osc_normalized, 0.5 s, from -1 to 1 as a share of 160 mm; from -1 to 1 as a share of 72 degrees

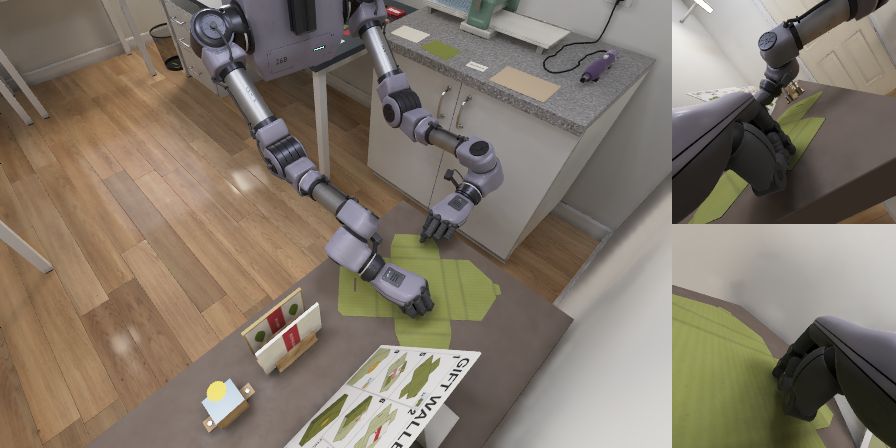R 787 -116 11, 50 23 -84, 76 35 55, 0, tips 21 44 81, 21 50 125, 5 43 74, -11 40 66, -27 38 60. L 647 16 11, 10 -52 -85, -14 84 -53, 0, tips 21 -44 80, 21 -49 125, 5 -43 74, -11 -40 66, -27 -38 60. Base. Camera 994 -463 765, -53 33 -78, 54 84 -2

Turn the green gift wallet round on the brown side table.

[-0.364, -0.141, -0.003, 0.000, 0.000, 0.000, 1.00, 0.000, 0.000, 0.000, 0.000, -0.018, -0.006, 0.000, 0.000, 0.000, 0.000, 0.000, 0.000, 0.000, 0.000, 0.000, -0.116, 0.038, 0.002, 0.000, 0.000, 0.000, 1.00, 0.000, 0.000, 0.000, -0.001, 0.007, -0.002, 0.000, 0.000, 0.000, 0.000, 0.000, 0.000, 0.000, 0.000, 0.000, 0.000, 0.000, 0.000]
